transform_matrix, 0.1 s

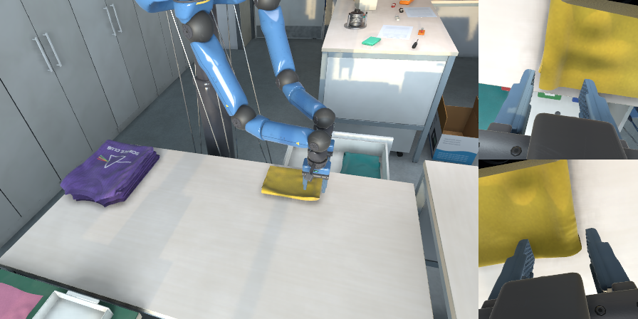R 572 -204 857, -2 4 -100, 94 35 -1, 59. L 530 -90 860, 1 -5 -100, -94 -35 1, 50. Base. Camera 940 -1015 1713, -52 58 -63, 78 62 -8
right matrix: -0.351 0.936 -0.020 0.572 0.935 0.351 0.038 -0.204 0.043 -0.006 -0.999 0.857; gripper: 0.059
left matrix: 0.350 -0.936 0.014 0.530 -0.935 -0.351 -0.051 -0.090 0.053 0.005 -0.999 0.860; gripper: 0.050
base: 0.000 0.000 0.000

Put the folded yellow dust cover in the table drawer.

right matrix: -0.350 0.936 -0.038 0.573 0.935 0.352 0.047 -0.203 0.057 -0.019 -0.998 0.852; gripper: 0.056
left matrix: 0.351 -0.936 -0.004 0.533 -0.935 -0.351 -0.060 -0.093 0.055 0.025 -0.998 0.855; gripper: 0.053
